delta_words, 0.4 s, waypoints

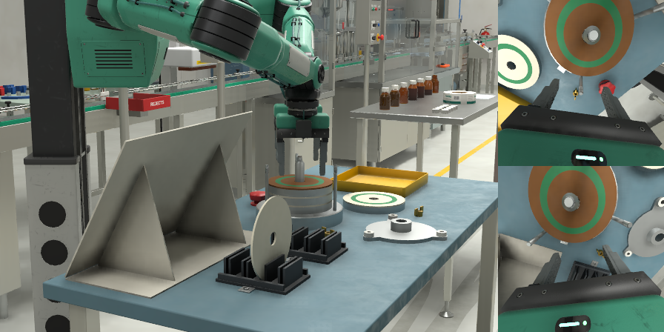R 114 344 1631, 0 100 0, 100 0 0, 77. L 113 343 1799, 0 100 0, -100 0 0, 77. Base. Camera 477, 0 20 98, 100 0 0

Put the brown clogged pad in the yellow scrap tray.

R down 34 away 1 ccw 1 L left 1 down 32 near 2 tipaway 0 B500500500
